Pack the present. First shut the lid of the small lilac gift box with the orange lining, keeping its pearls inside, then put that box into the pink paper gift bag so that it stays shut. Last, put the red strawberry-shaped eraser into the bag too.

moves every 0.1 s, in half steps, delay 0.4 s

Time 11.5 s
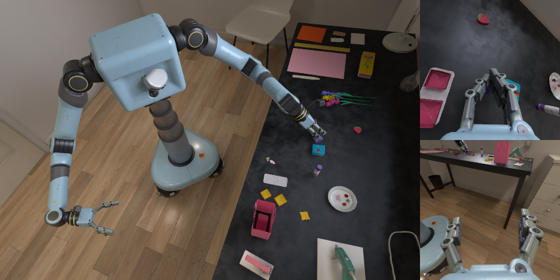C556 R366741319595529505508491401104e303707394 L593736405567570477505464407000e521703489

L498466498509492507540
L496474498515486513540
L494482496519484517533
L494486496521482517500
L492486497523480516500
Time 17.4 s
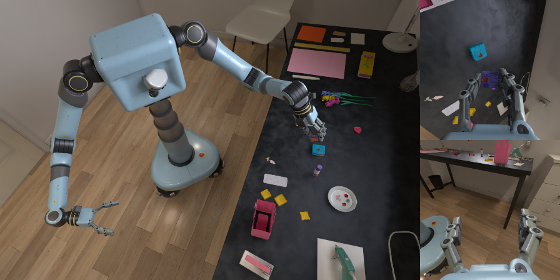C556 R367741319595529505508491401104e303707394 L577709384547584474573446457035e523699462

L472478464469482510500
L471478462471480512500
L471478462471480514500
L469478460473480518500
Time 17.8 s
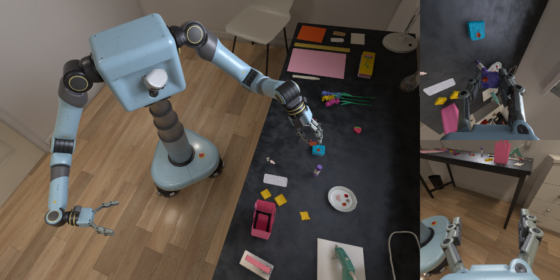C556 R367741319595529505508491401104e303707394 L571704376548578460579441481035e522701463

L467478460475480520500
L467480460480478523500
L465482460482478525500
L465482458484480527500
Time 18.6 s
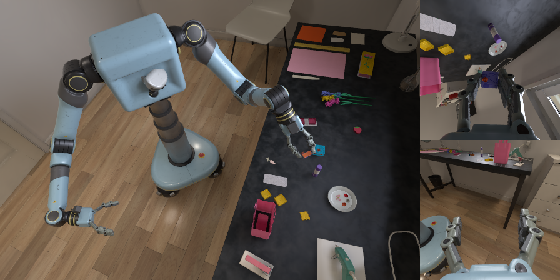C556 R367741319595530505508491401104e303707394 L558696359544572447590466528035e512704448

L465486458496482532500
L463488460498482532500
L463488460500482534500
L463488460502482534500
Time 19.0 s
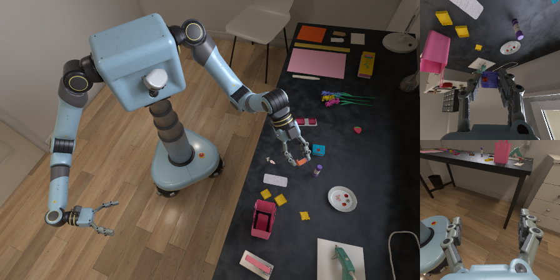C556 R367741319595530505508491401104e303707394 L550693350536577447589489544035e507701436

L463490460502484534500
L461490458504484534500
L461490458504484534500
L461490457504482532500
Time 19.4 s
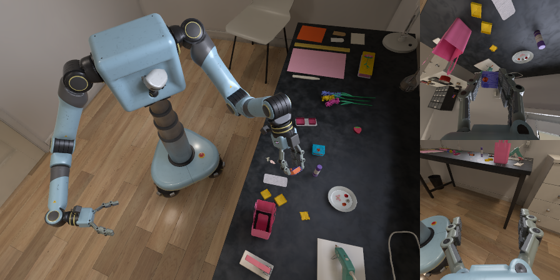C556 R367741319595529505508491401104e303707394 L543690340523584450581511557035e504694424

L459492457506482532500
L459492455506480532500
L457494451506480532500
L456494449504478530500
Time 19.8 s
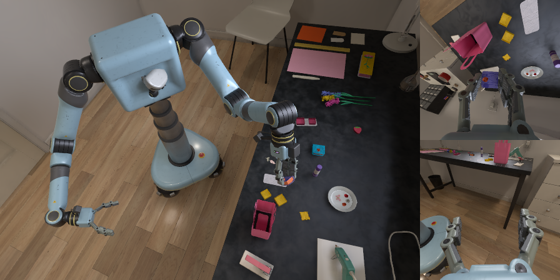C556 R367741319595529505508491401104e303707394 L535689331507589455568529567035e501684415

L454496447504476528500
L452498443502472526500
L452498443499472522500
L472500464497482512500
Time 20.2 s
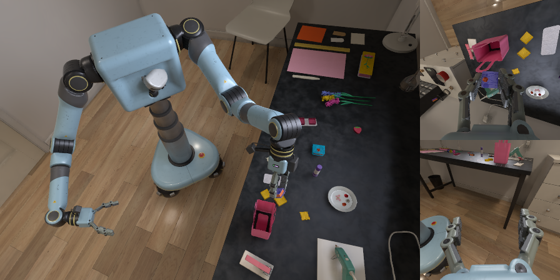C556 R367741319595529505508491401104e303707394 L525688320492591459549539578035e498672407

hold
hold
L502498502
L500498500500500500500
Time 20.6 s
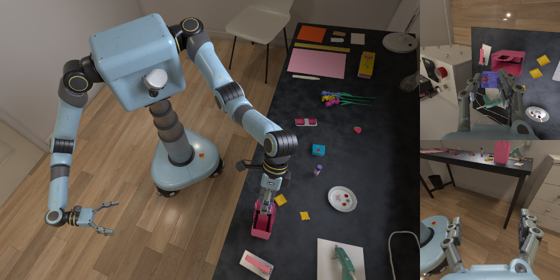C556 R366741319595529505508491401104e303707394 L515688308484589458525544586035e494661401

hold
hold
hold
R500502500 L500498500
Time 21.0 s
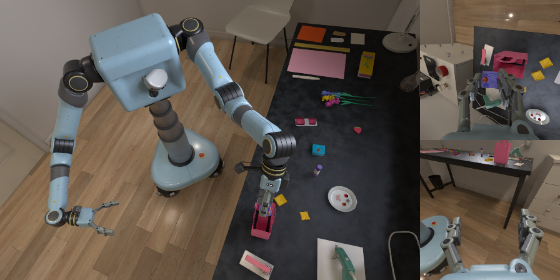C556 R367741319595529505508491401104e303707394 L515688308484589457524546586035e494661401

R500508500e500508500 Le500506498
R500514500e498516500 L500496502e502512496
R500520500e496520500 Le502516496
R500524502e496524500 Le502516494
R500528502e496528500 Le502518494
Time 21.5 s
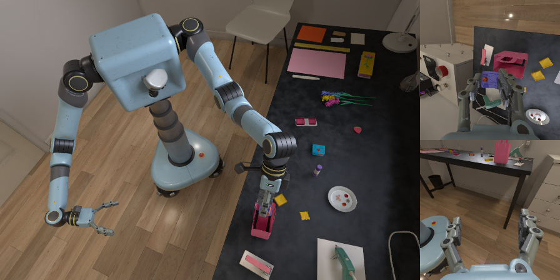C556 R366742319595529505508491401104e303707394 L515688307484589457524545586035e494660401

R500532500e496532500 Le503522492
R498536500e496536498 Le503522492
R498540500e496538498 Le503524490
R500540500e494540498 L498496502e503524490
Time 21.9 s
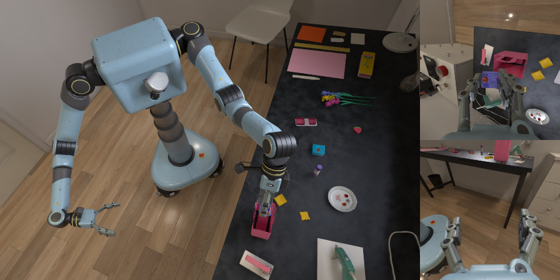C556 R367746319595530505508491401104e302712393 L516688308484589457524545586035e494663400

R500540500e494540498 Le503524490
R500540502e494540498 Le503522490
R500540502e494538498 L500498502e505522490
R500540502e494538498 Le503522490
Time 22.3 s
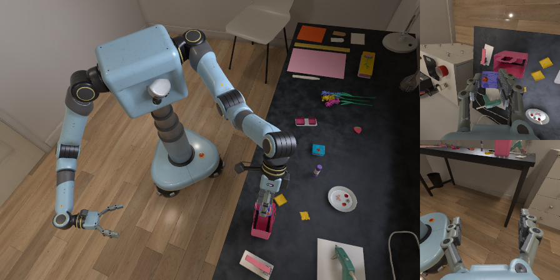C556 R366754319595530505508491401104e302720393 L516688307484589457524545586035e495668398

R500538500e496536498 Le503520490
R500534500e496532498 Le503516490
R500530500e496528498 L500500502e503516492
R500526500e496524498 Le501514492
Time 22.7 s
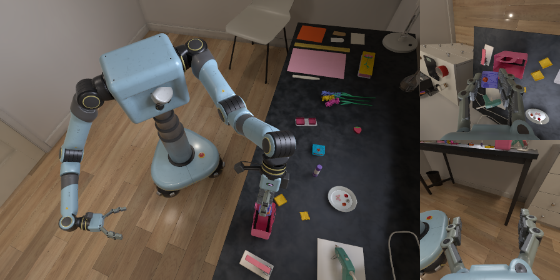C556 R366764319595530505508491401104e300728393 L515687307484589457524546586035e496673396

R500520500e496520498 L500500500e502512494
R500514500e496514500 Le502508496
R500510502e498510500 L498502500
hold
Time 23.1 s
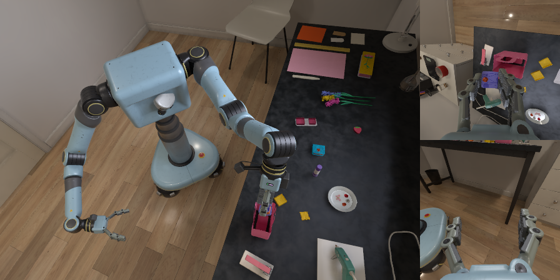C556 R367771319595529505508491401104e299736393 L516687308484589457524545586035e497677394

L500500502
hold
hold
R500500500
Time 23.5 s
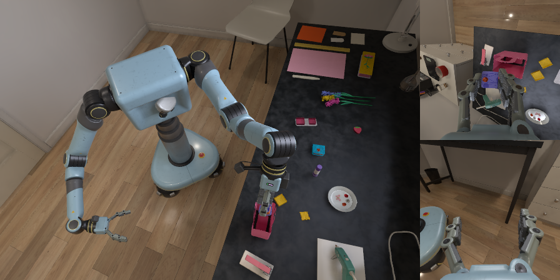C556 R367775319595530505508491401104e298739392 L515688307484589457524546586035e497679393

hold
L506512502502500498500
L512528501506500498500
L510550499510500497500
L504564498514500495500
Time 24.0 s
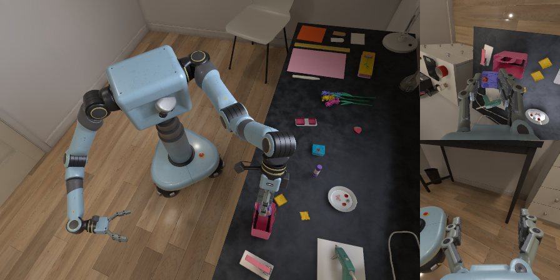C556 R367775319595529505508491401104e298739392 L515688308484589457524546586035e497679393

L500582496518500493500
L500596496519500491500
L500596498518500493500
L502584498512500497500
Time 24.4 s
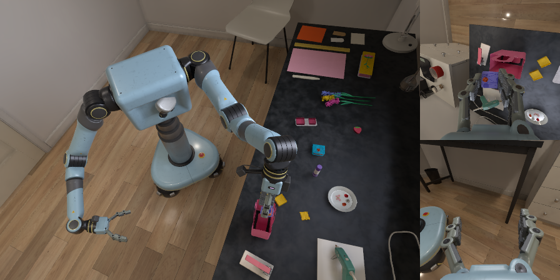C556 R367775319595530505508491401104e299739392 L517694308485591461524542588035e497680393

L502554498
hold
L500500500
hold
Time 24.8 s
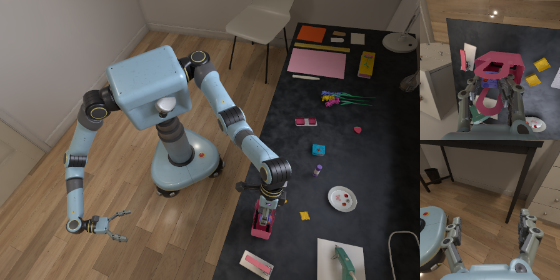C556 R367775319595530505508491401104e298739392 L517713307490596474526528592035e495683392

hold
L498508502500498498500
L496520502500498496500
L498522500497498486500
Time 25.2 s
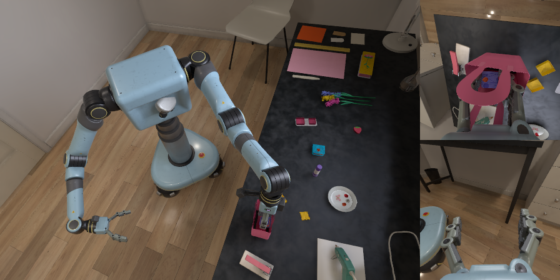C556 R367775319595529505508491401104e298739392 L517720307490597476527526593035e494684392

L502508500492498476500
L502498500490496471500
L500496500490496469500
L500498500493496478500
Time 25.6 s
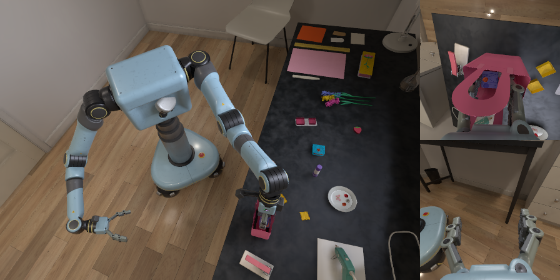C556 R367775319595529505508491401104e299739392 L517723307491597476526526593035e494688392

L500498500497498490500
hold
hold
hold
